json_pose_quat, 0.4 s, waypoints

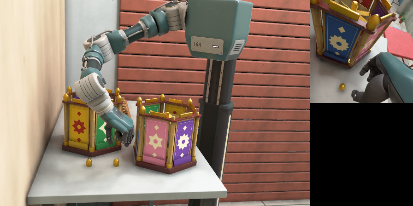R 460 -87 94, -13 -21 -97, -61 79 -9, 22, tips 15 21 124, 15 73 125, 7 43 74, -10 40 66, -22 39 59. Base. Camera 1175 546 514, -79 -55 -28, -59 81 7
{"arm": {"position": [0.460, -0.087, 0.094], "rotation": [0.093, 0.314, -0.942, 0.079], "gripper": 0.022, "thumb": [0.015, 0.021, 0.124], "index": [0.015, 0.073, 0.125], "middle": [0.007, 0.043, 0.074], "ring": [-0.010, 0.040, 0.066], "little": [-0.022, 0.039, 0.059]}, "base": [0.000, 0.000, 0.000]}

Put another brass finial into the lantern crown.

{"arm": {"position": [0.443, -0.108, 0.035], "rotation": [0.113, 0.484, -0.866, 0.061], "middle": [0.006, 0.043, 0.073], "little": [-0.021, 0.039, 0.059]}, "base": [0.000, 0.000, -0.001]}
